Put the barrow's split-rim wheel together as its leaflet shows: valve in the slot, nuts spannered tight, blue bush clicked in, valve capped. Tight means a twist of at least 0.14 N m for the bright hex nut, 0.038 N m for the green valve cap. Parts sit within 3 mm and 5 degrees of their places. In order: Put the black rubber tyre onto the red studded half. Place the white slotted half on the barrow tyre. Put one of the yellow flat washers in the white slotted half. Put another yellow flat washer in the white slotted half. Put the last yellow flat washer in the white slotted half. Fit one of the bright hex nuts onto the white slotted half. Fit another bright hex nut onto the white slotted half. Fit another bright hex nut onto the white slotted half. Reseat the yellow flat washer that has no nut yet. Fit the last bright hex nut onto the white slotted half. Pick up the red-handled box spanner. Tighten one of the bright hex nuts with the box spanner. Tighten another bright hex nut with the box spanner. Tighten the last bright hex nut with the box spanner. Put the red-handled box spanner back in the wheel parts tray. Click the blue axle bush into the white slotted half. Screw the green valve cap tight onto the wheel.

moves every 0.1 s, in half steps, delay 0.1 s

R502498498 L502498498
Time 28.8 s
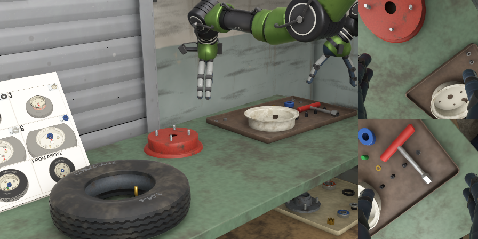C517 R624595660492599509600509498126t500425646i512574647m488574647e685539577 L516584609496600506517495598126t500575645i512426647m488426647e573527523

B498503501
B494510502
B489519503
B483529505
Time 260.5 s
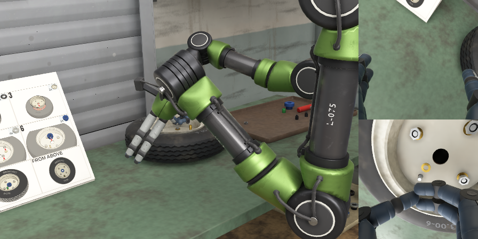C517 R493604584487597479573524564000t500492629i512503630m488503630e584569560 L478588511454581536536480591126t500575646i512426646m488426646e558603448

R501496506507524492500t500497500i500504500m500504500
R498494509510534490500t500492501i500511501m500511501
R498494509512536487500t500488501i500515501m500515501
R496494509514538487500m500513500
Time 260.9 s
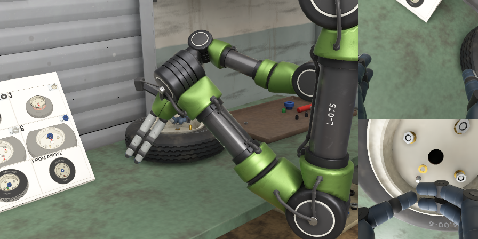C517 R492604585489598484581519555003t500488629i512509630m488509631e585570559 L479588511454581536536480591126t500575646i512426646m488426646e558603448

R498494509514538487500i500508500
R498494509514540487500
R498494511514540487500
R498496509514540487500
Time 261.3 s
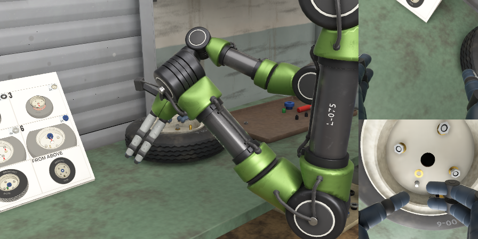C517 R492603587494600493592509537021t500480630i512519631m488519630e584571556 L478588511454581536536480591126t500575646i512426646m488426646e558603448

R498496509512536489500
R499508506509526492500
R501524504
R502540502504506497500
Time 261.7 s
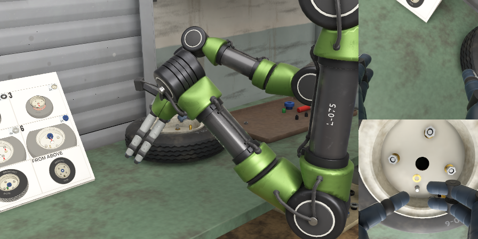C517 R491604589499600499598501520022t500480630i512519631m488519630e583571553 L478588511454581536536480591126t500575646i512426646m488426646e558603448

R502548500
R502548500
R502546500
R502536500
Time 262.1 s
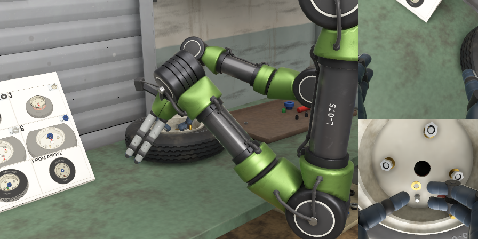C517 R491611589500600500598500519022t500480630i512519631m488519630e583572552 L478588511454581536536480591126t500575646i512426646m488426646e558603448

R502526500
R504514499
hold
hold
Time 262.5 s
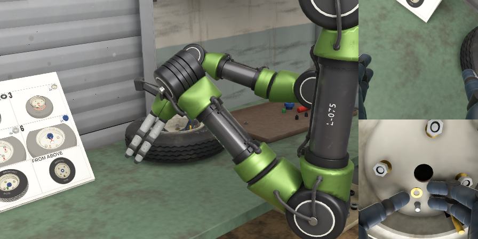C517 R491615589500600500598500519022t500480629i512519631m488519630e584573552 L478588511454581536536480591126t500575646i512426646m488426646e558603448

Rt500504500i500496500m500496500
Rt500505500i500495500m500495500
Ri500495500
Rt500499500i500495499m500495500
Ri500495500m500495500
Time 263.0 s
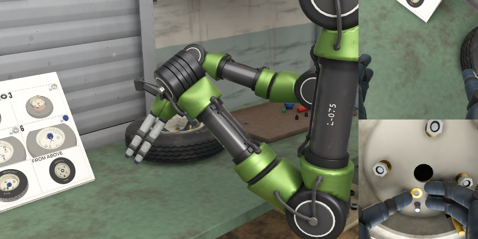C517 R491615589500600500598500519014t500485629i512515631m488515630e584573552 L478588511454581536536480591126t500575646i512426646m488426646e558603448

Ri500495500m500495500
Rt500498501i500495500m500495500
R502500500i500495500m500495500
Ri500495500m500495500
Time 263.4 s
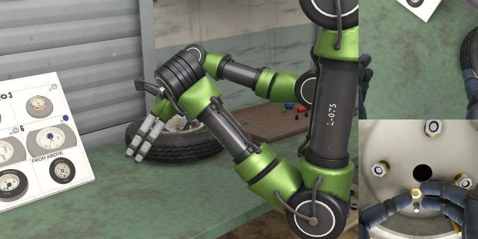C517 R491616589500600500598500519009t500484628i512510631m488510630e584573552 L479588511454581536536480591126t500575646i512426646m488426646e558603448

Ri500498500m500498500
Rt500501500i500499499
Rm500500499
hold
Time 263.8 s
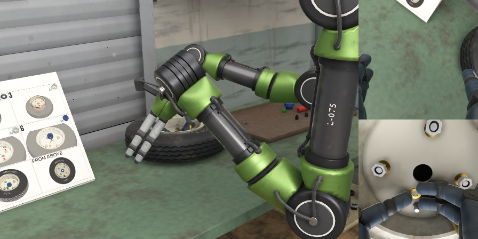C517 R491616589500600500598500519005t500484628i512506630m488506631e584573552 L479588511454581536536480591126t500575646i512426646m488426646e558603448

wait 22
R502500500
R500500500
R498500498
hold
R498498498t500500501
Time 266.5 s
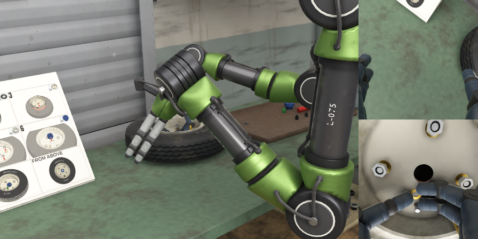C517 R491616589500600500598500519004t500485628i512506630m488506630e584573552 L479588511454581536536480591126t500575646i512426646m488426646e558603448

hold
hold
Rm500499500
hold
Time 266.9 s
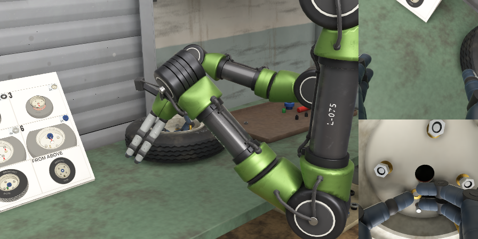C517 R490616589499600500598501519004t500486628i512506630m488507630e584573552 L479588511454581536536480591126t500575646i512426646m488426646e558603448

Ri500499500
R502500500
R504500501
R509500502t500500501
R511500504t500500501
R513500503t500501500m500499500
Rm500499500
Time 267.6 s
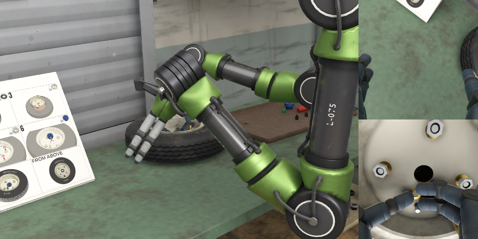C517 R491615589500600500598500519003t500486629i512505630m488506630e584573552 L478588511454581536536480591126t500575646i512426646m488426646e558603448

hold
hold
hold
hold
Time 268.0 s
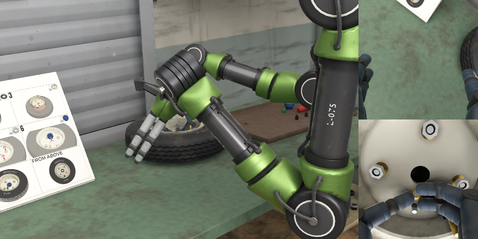C517 R492616589500600500598500519002t500486628i512505630m488505630e585574552 L478588511454581536536480591126t500575646i512426646m488426646e558603448

R502492500
R502484500
R502472500
R502462500498496502500i500499500
R504458497491480506500t500502501i500499501m500499501
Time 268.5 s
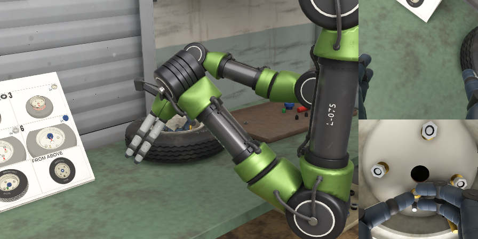C517 R492614589500600500598500519001t500487628i512505630m488505630e585573552 L478588511454581536536480591126t500575646i512426646m488426646e558603448

R505460495484460512500t500504501
R506464489481444516500
R508470482480436521500t500504500m500499500
R507474476479436525500t500505500
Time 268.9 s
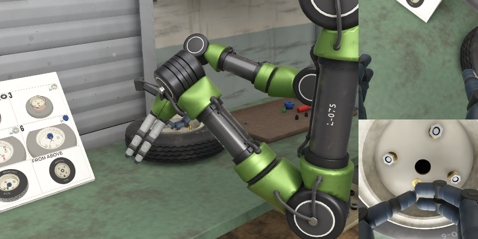C517 R492608588496600494594506535000t500490629i512504631m488505631e584571555 L478588511454581536536480591126t500575646i512426646m488426646e558603448

R508482478482444522500t500501500i500499500
R505488485t500501499i500498499m500498499
R505492493493482508500
R504496497t500501499i500499499
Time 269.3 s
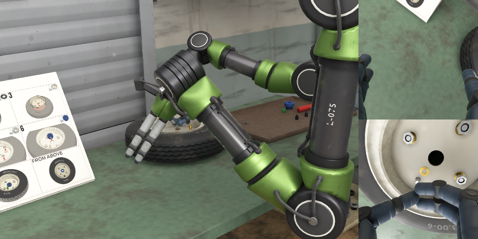C517 R493605585488598482577521560000t500492629i512504631m488504631e584569559 L479588511454581536536480591126t500575646i512426646m488426646e558603448

hold
hold
R504498497498496502500
R503496495499494504500
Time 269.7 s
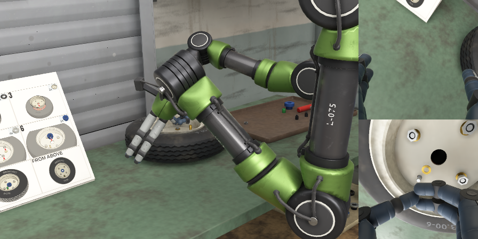C517 R493605585488597480575522562000t500492629i512503630m488503630e584569560 L478588511454581536536480591126t500575646i512426646m488426646e558603448

R503496495499494504500
hold
hold
hold
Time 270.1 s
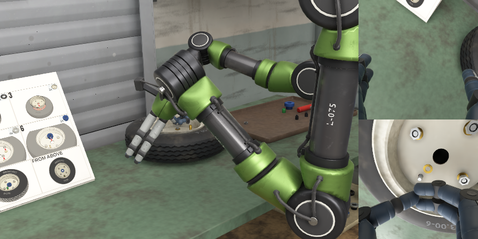C517 R493604584486597479573524564000t500492629i512503630m488503630e585569560 L478588511454581536536480591126t500575646i512426646m488426646e558603448

R501498504503512495500t500499500i500501500m500501500
R501496506506524491500t500495501i500507501m500507501
R500494508510534488500t500489501i500513501m500514501
R500494508512538487500t500489500i500514500m500515500
R500494510514538487500t500492500i500511500
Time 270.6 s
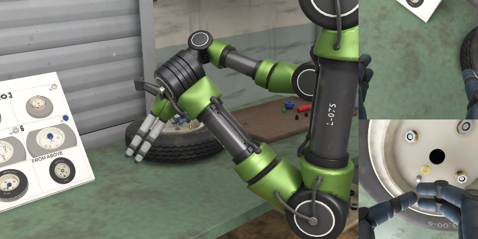C517 R493604585488598483580520557003t500488629i512508631m488508631e585570559 L478588511454581536536480591126t500575646i512426646m488426646e558603448

R500496510514538487500t500496500
R500496510514538487500
R498494511514540487500
R498494511514540487500
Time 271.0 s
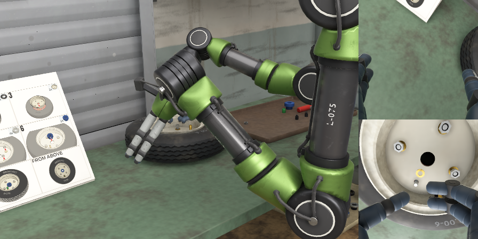C517 R492604587493599492591510540021t500480629i512519631m488519630e584571556 L478588511454581536536480591126t500575646i512426646m488426646e558603448

R498496509512538487500
R501508506508526490500
R501524504505516495500
R502540502
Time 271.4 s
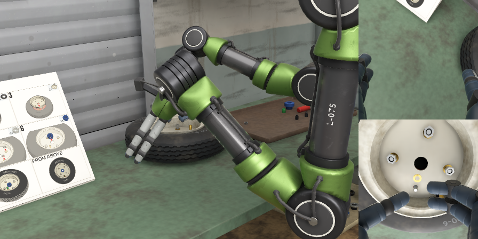C517 R492603589499600498598501521022t500480629i512519631m488519630e583571553 L478588511454581536536480591126t500575646i512426646m488426646e558603448

R504548499502502500500
R504548499
R504546499
R504536499
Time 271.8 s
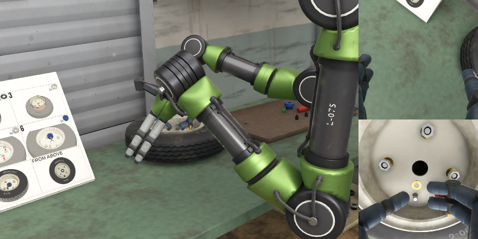C517 R492610589500600500598500518022t500480629i512519631m488519630e584573552 L478588511454581536536480591126t500575646i512426646m488426646e558603448

R502526500
R502516500
hold
R504504501
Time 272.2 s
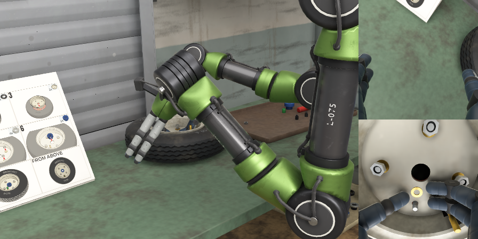C517 R492615589500600500598500519021t500480629i512518630m488519630e584574552 L478588511454581536536480591126t500575646i512426646m488426646e558603448

hold
Rt500499501i500502501
hold
Rt500504501i500496501m500495500
hold
R506504501t500504500i500496500m500495500
Rt500504500i500495500m500495500
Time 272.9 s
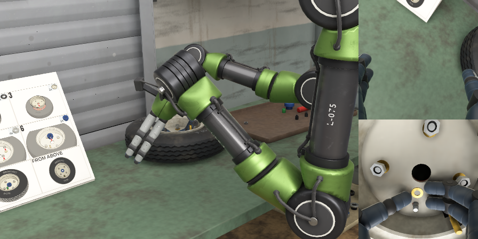C517 R491615589500600500598500519014t500484629i512515631m488516631e584574552 L478588511454581536536480591126t500575646i512426646m488426646e558603448

Rt500504501i500495500m500495500
Rt500504501i500495500m500495500
Rt500504501i500495500m500495500
Rt500504501i500495500m500495500
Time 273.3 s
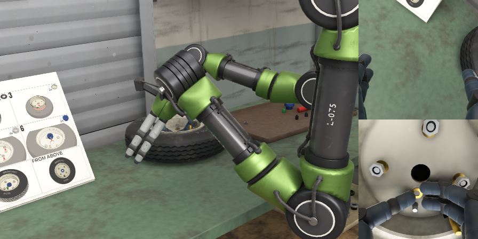C517 R492616589500600500598500518005t500488629i512510631m488510631e585574552 L478588511454581536536480591126t500575646i512426646m488426646e558603448

Rt500504501i500495500m500495500
Rt500500501i500499499m500499499
Rt500500499i500499498
hold
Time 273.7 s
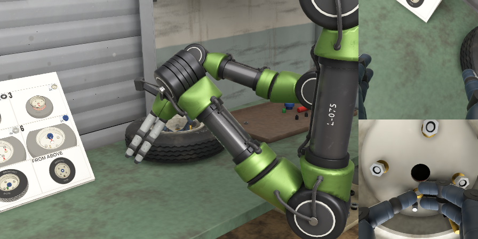C517 R492615589500600500598500518002t500490630i512508632m488509631e585574552 L479588511454581536536480591126t500575646i512426646m488426646e558603448

hold
R506502501
hold
hold
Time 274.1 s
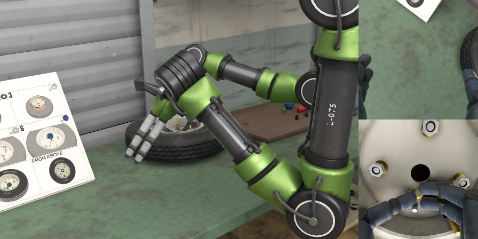C517 R492616589500600500598500519002t500489628i512508631m488509630e585574552 L478588511454581536536480591126t500575646i512426646m488426646e558603448

hold
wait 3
R504494499
R504486499
R502472500498498500500
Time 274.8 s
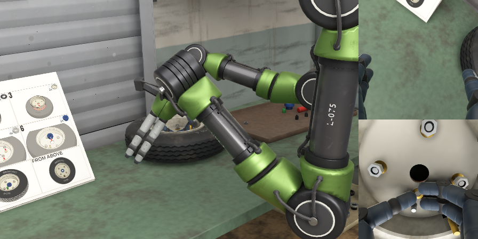C517 R492615589500600500598500518002t500489629i512508630m488509630e585574552 L478588511454581536536480591126t500575646i512426646m488426646e558603448

R502460500496494503500t500501500
R504456497491476508500
R505460495486458513500
R506466491481444518500
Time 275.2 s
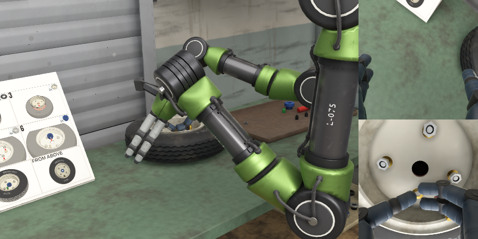C517 R492610589498600497597502525002t500489629i512508630m488509630e584573553 L478588511454581536536480591126t500575646i512426646m488426646e558603448

R505472485480438521500
R506474480478438523500
R506478478480442523500
R505484483485458517500
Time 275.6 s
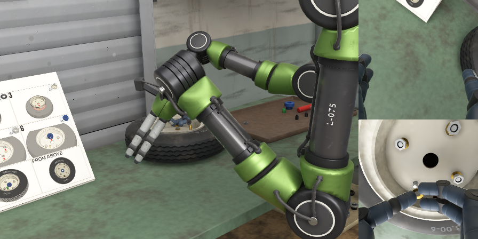C517 R492606586490598485583516554002t500489629i512508630m488509630e584570558 L478588511454581536536480591126t500575646i512426646m488426646e558603448

R504490489492476512500
hold
hold
hold
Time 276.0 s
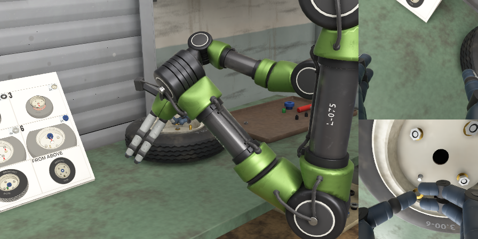C517 R493604584487597479573524564002t500489629i512508630m488509630e584569560 L478588511454581536536480591126t500575646i512426646m488426646e558603448

Ri500500501
R500506498
R493520497
R491530498t500502499i500499499
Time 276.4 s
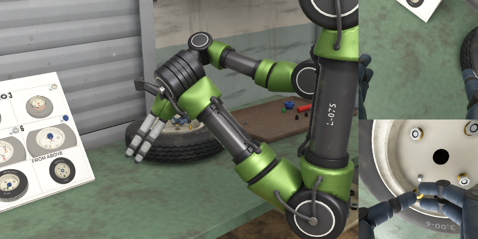C517 R492605584487597479573524564002t500489629i512509631m488509630e584569560 L479588511454581536536480591126t500575646i512426646m488426646e558603448

R493534497
R498530498
R500522500
R502514500
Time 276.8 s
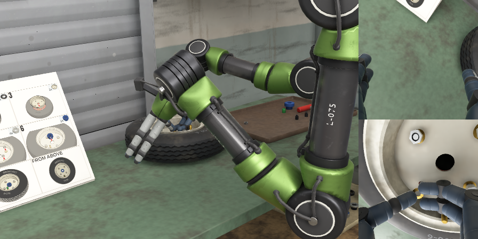C517 R491610584487597479573524564002t500490629i512509631m488509630e584568560 L478588511454581536536480591126t500575646i512426646m488426646e558603448

hold
hold
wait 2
R502500502
R502502502
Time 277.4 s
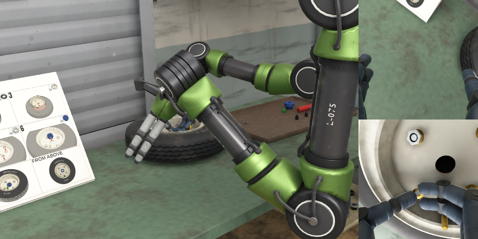C517 R491611584487597479573524564002t500490629i512509631m488509630e584568560 L478588511454581536536480591126t500575646i512426646m488426646e558603448

hold
R504502499
hold
hold
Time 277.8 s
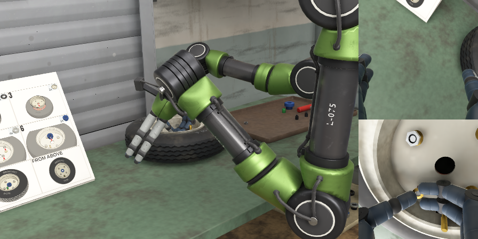C517 R491612584487597479573524564002t500490629i512509631m488509630e584568560 L478588511454581536536480591126t500575646i512426646m488426646e558603448

R504500499
hold
R504502499
R502502500
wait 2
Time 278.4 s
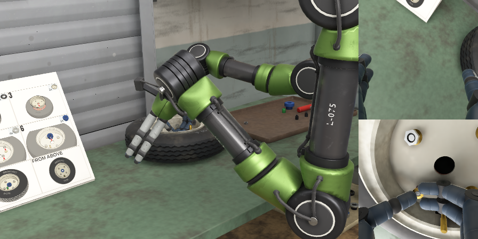C517 R491613584487597479573524564002t500490629i512509631m488509630e584569560 L478588511454581536536480591126t500575646i512426646m488426646e558603448

hold
Rt500501499i500499500
Rt500501500
R504500499t500499500i500501500m500501500
Rt500498500i500502500m500502500
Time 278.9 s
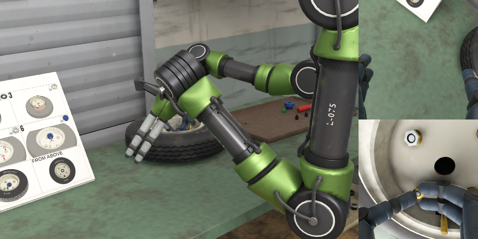C517 R491613584487597479573524564002t500490629i512509631m488509630e584569560 L478588511454581536536480591126t500575646i512426646m488426646e558603448

Rt500496500i500504500m500504500
R502498500t500496500i500505500m500505500
hold
Rt500498500
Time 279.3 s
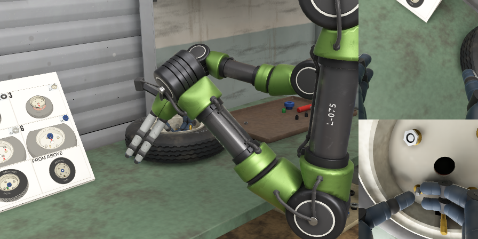C517 R491613584487597479573524564008t500486629i512512631m488512630e584569560 L478588511454581536536480591126t500575646i512426646m488426646e558603448

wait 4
R502496500
R504490499
R504482499
R504468499
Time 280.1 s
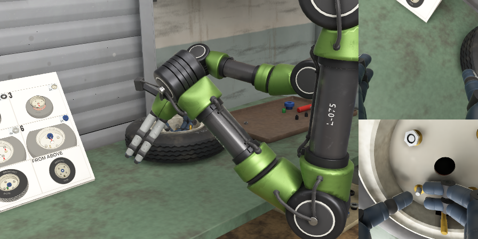C517 R491613584487597479573524564012t500485629i512514631m488514630e584568560 L478588511454581536536480591126t500575646i512426646m488426646e558603448

R502456500
R502444500
R502442498
R502454498
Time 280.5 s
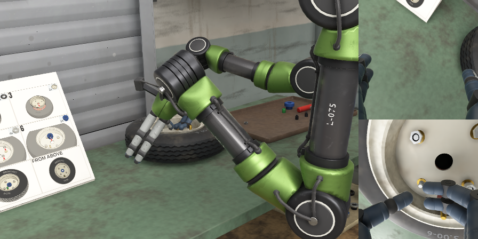C517 R491607584486597479573524564012t500485629i512514631m488514630e584568560 L478588511454581536536480591126t500575646i512426646m488426646e558603448

hold
hold
hold
hold
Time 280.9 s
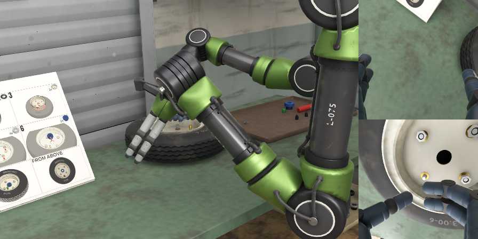C517 R491602584487597479573524564012t500485629i512514631m488514630e583567560 L478588511454581536536480591126t500575646i512426646m488426646e558603448

hold
R525492521501508496500t500495500i500505499m500505500
R548488545503518493500
R578484578504532489500i500504500
R600486600505542487500
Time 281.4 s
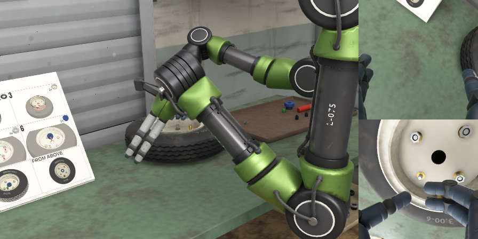C517 R494601587487597480575523562018t500481629i512517630m488517630e584568561 L478588511454581536536480591126t500575646i512426646m488426646e558603448

R616494615507548484500
R621502622507552484500i500501500
R623514621507552484500
R623526621509554484500
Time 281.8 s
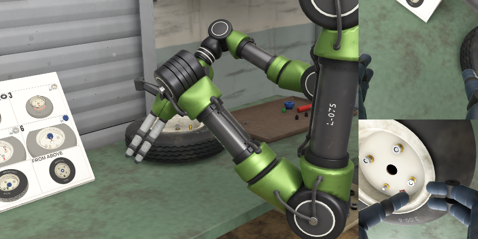C517 R510600604490598485589515542022t500480629i512519631m488519630e593574565 L479588511454581536536480591126t500575646i512426646m488426646e558603448

R621538622509554486500
R621548620509554486500
R618556616512552487500
R613562611512552489500
